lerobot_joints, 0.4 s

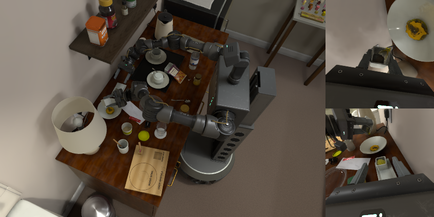R joints 78 26 -88 52 -29 40 -121, 744 -114 108, 26 88 -40, 96 -29 0, 70. L joints 95 0 -117 70 -60 -54 -140, 773 96 133, 90 24 -37, -44 60 -67, 44. Torso joints 626. Base. Camera 342 865 1458, 4 -51 -86, -98 -18 6
{"right_j1.pos": 78.2, "right_j2.pos": 26.0, "right_j3.pos": -88.2, "right_j4.pos": 51.5, "right_j5.pos": -28.8, "right_j6.pos": 39.7, "right_j7.pos": -121.3, "right_grip.pos": 64, "left_j1.pos": 94.9, "left_j2.pos": 0.2, "left_j3.pos": -117.1, "left_j4.pos": 69.7, "left_j5.pos": -59.6, "left_j6.pos": -54.1, "left_j7.pos": -140.2, "left_grip.pos": 40, "t1.pos": 626.5, "forward.pos": 0.0, "left.pos": 0.0, "turn_left.pos": 0.0}

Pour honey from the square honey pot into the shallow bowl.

{"right_j1.pos": 78.1, "right_j2.pos": 26.0, "right_j3.pos": -88.2, "right_j4.pos": 51.4, "right_j5.pos": -28.8, "right_j6.pos": 39.7, "right_j7.pos": -121.3, "right_grip.pos": 64, "left_j1.pos": 96.4, "left_j2.pos": 8.4, "left_j3.pos": -111.4, "left_j4.pos": 71.8, "left_j5.pos": -50.8, "left_j6.pos": -38.0, "left_j7.pos": -145.2, "left_grip.pos": 30, "t1.pos": 627.7, "forward.pos": -0.1, "left.pos": 0.0, "turn_left.pos": 0.0}
